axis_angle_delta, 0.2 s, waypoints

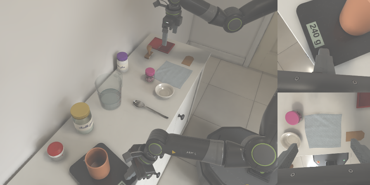R 598 49 1025, 0 0 -100, 0 -100 0, 110. L 457 676 844, 32 38 -86, 77 -63 1, 0. Camera 265 950 1664, 33 -59 -74, -87 -50 1

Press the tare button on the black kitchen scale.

right position: 0.0 0.0 0.0; rotation: 0.63 -0.77 0.09 0.1
left position: 0.0 -0.1 -0.7; gripper: 0.0
